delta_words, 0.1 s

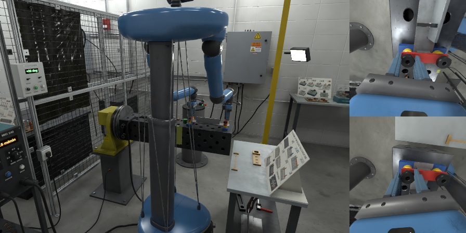R 448 569 1688, 0 100 -1, -2 -1 -100, 35. L 162 569 1782, 0 100 0, -42 0 -91, 34. Base. Camera 791, 0 31 95, 100 -1 0

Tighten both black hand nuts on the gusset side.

R left 1 cw 22 close 9 L right 0 cw 21 close 34 B500500500
